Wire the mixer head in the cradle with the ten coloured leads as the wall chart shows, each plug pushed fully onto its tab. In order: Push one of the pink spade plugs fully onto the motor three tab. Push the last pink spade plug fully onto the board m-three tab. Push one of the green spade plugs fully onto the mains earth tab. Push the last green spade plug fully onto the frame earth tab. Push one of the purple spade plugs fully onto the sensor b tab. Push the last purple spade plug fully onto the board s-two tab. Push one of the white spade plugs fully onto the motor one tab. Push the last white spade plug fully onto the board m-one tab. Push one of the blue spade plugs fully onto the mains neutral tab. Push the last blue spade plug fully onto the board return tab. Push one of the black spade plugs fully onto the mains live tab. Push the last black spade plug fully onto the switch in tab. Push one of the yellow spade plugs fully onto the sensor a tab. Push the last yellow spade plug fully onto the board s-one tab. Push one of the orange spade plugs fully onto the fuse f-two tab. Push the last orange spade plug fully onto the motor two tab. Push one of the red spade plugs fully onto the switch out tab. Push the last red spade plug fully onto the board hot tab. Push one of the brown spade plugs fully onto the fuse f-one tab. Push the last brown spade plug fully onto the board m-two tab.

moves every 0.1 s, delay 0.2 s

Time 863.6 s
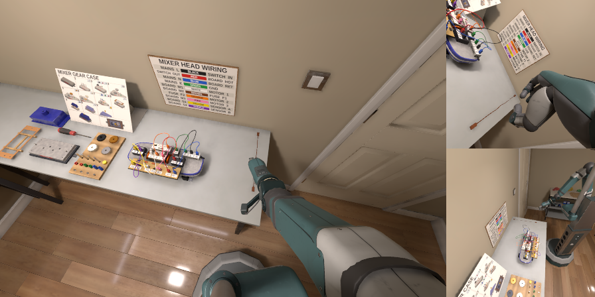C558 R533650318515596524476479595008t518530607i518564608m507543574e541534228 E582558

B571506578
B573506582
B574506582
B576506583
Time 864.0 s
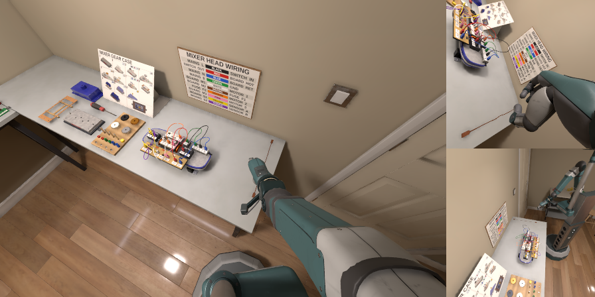C558 R533650318515596525476479595008t518530607i518564608m507543574e538534227 E582558

B576507585
B576507584
B575507582
B574506580
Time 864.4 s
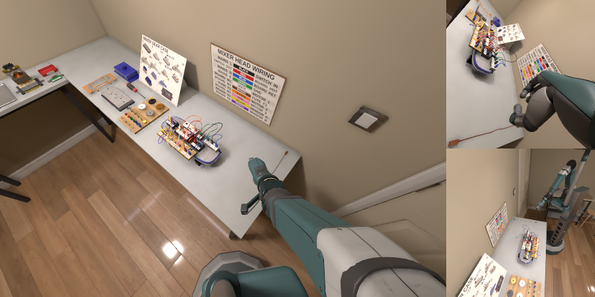C558 R533650318515596525476479595008t518530607i518564608m507543574e538534227 E582558

B573506580
B571506578
B569506576
B568506573
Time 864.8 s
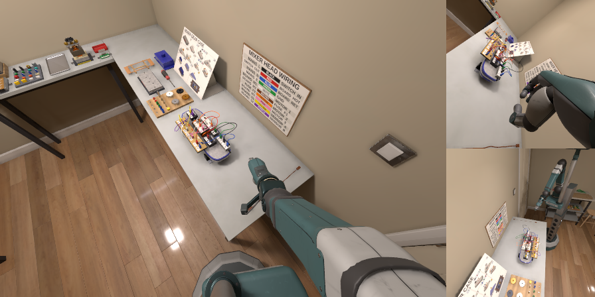C558 R533650318515596525476479595008t518530607i518564608m507543574e540534228 E582558

B565505569
B562505565
B559504562
B556504557
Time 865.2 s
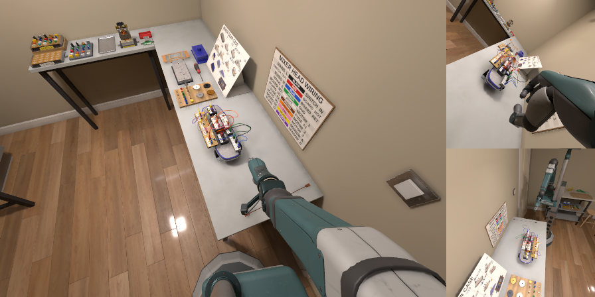C558 R533650318515596525476479595008t518530607i518564608m507543574e538534226 E582558

R500500500 B552503553
B547503548
B543502543
R499500500 B539502538
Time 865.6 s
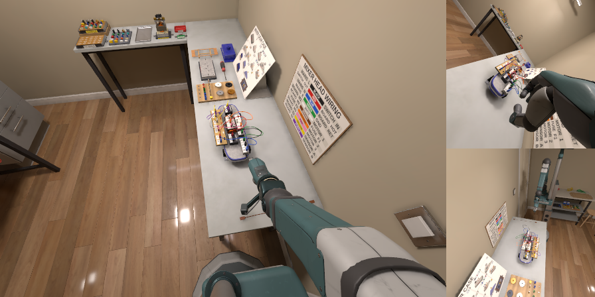C558 R533651318515596524476479595008t518530607i518564608m507543574e538534226 E582558

B534501533
B529501527
B524501522
B520500517
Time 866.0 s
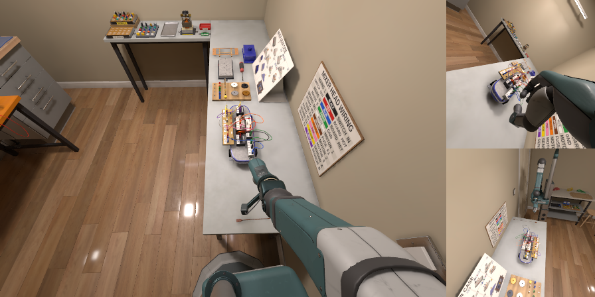C558 R533651318515596524476479595008t518530607i518564608m507543574e538534226 E582558

R501500500 B514500511
B509500507
B504500505
hold
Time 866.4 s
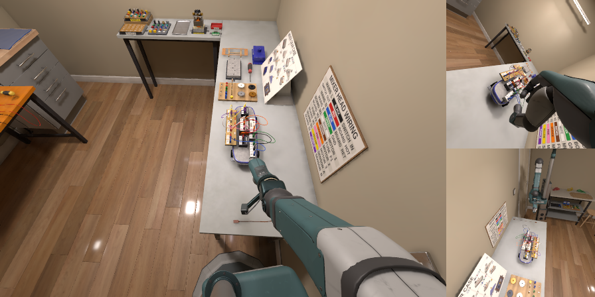C558 R533651318515596524476480595008t518530607i518564608m507543574e538534226 E582558

hold
R498504495499503504500t500502500i500499500 B500500500
R497508489497507508500t500507497i501493497m500500499
R495513482495511513500t500504500i501496500m499500500
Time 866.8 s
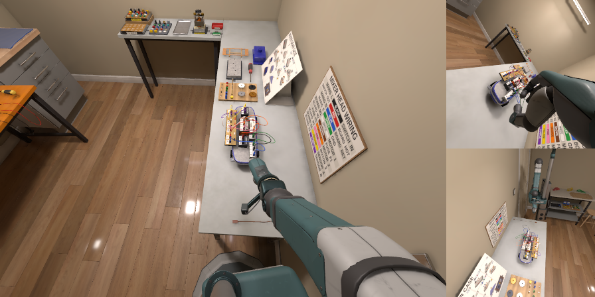C558 R534651318515596524476480595008t518530607i518564608m507543574e538534226 E582558

R493517477494515517500t501508496i502492496m500500499
R492523473493518520500t500500501i500500501m500500501
R491529473492520521500t501505497i501493497m500500499
R490538478492519519500t499497502i499503502m500500501
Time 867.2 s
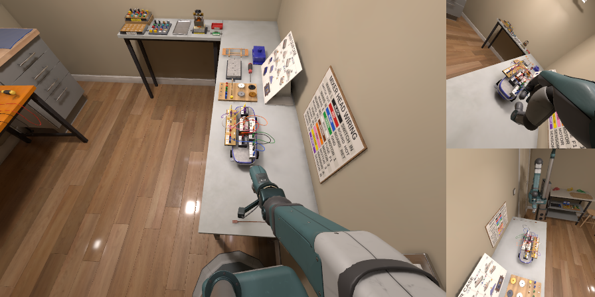C558 R531656311501599517494483598000t518536605i519558607m506543574e538534227 E582558

R490546485493516516500
R491551487495511511500
R494550487498505506500
R496544485
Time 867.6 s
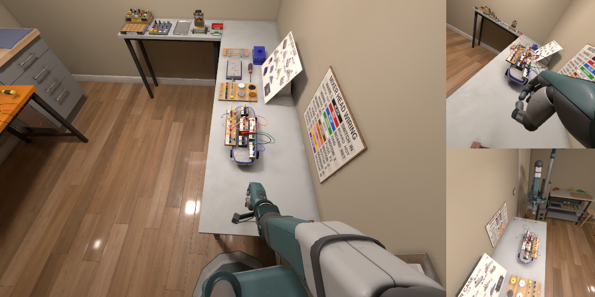C558 R526672301477597509524497597000t518536605i519558607m506543574e537540238 E582558

R498538485
R498532486
R499525487500499500500
R499518490
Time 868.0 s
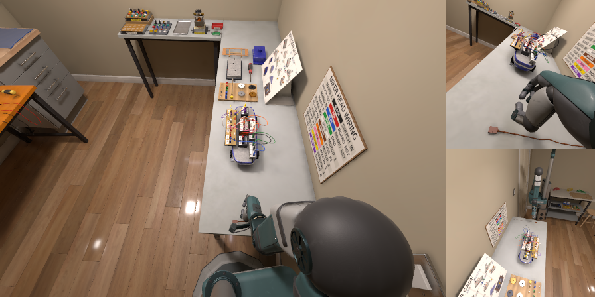C558 R524691295472596509529500596001t517535606i518559607m506543574e534554256 E582558

R500512492
R500506496
hold
R500500500
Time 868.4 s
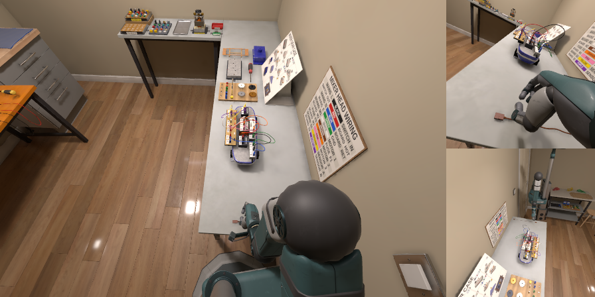C558 R523699290472596508528500596001t517535606i518559607m506543574e533562264 E582558

hold
R500501500
R499506498
R498512496500499500500
R497516497
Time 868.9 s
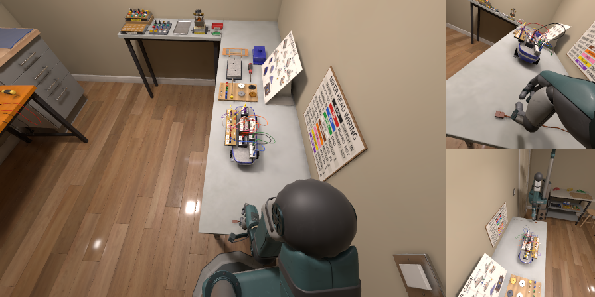C558 R523701290472596508528500596001t517535606i518559607m506543574e533564265 E582558

R498511499
hold
hold
hold
